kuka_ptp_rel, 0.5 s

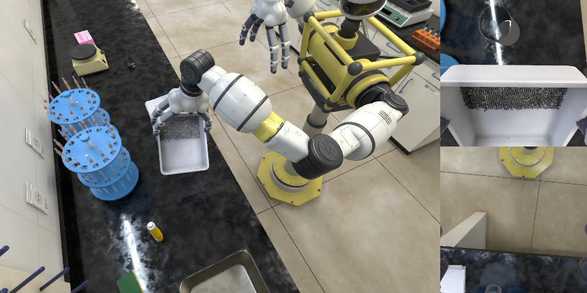R joints 142 14 -99 93 -39 94 149, 467 0 447, 0 0 -100, -30 95 0, 202, tips 29 -117 235, 29 116 235, -29 116 235, -29 -116 235. L joints 102 27 -77 74 -89 94 -130, 876 189 277, 25 -16 -95, -97 -5 -24, 199, tips 29 113 235, 29 -112 235, -29 -110 235, -29 109 235. Torso joints 609. Camera 878 891 1079, -14 -56 -82, -97 23 1

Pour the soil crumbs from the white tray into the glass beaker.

L: PTP_REL {A1 0.10, A2 -7.25, A3 2.52, A4 -7.11, A5 -1.34, A6 -7.14, A7 4.56}
L: GRIP(184.4)
L: SET_index({index_x 0.0, index_y -1.1, index_z 0.3})
